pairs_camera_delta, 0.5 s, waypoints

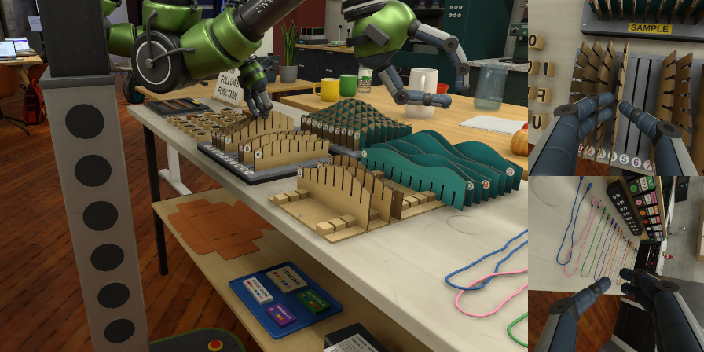R 245 -114 548, 75 66 -9, 53 -67 -51, 12, tips 0 -15 145, 12 14 147, -12 14 147. L -5 -176 1168, 21 74 63, 55 45 -70, 8, tips 0 13 144, 12 -12 146, -12 -12 146. Base. Camera 381, -1 -93 -36

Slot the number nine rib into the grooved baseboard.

R: position x=+0 y=+0 z=+0 grip=+1 thumb thumb_x=+0 thumb_y=+0 thumb_z=+0 index index_x=+0 index_y=+1 index_z=+0 middle middle_x=+0 middle_y=+1 middle_z=+0 | L: position x=+9 y=-28 z=-25 grip=+4 thumb thumb_x=+0 thumb_y=+2 thumb_z=+1 index index_x=+0 index_y=-1 index_z=+0 middle middle_x=+0 middle_y=-1 middle_z=+0 | base forward=-1 left=+0 turn_left=+0.0
